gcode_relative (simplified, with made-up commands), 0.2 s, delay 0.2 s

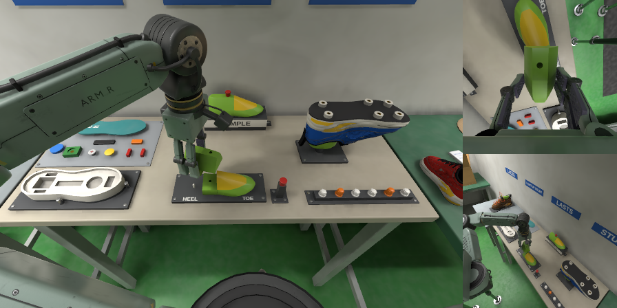R 524 195 102, 0 0 -100, -100 3 0, 56. Base. Head 17 47. Camera 232 23 470, 65 20 -73, 29 -96 0

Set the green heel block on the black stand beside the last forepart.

G91 G1 X-4.2 Y3.0 Z-15.5 A0.1 B-0.1 C6.5 S46.2
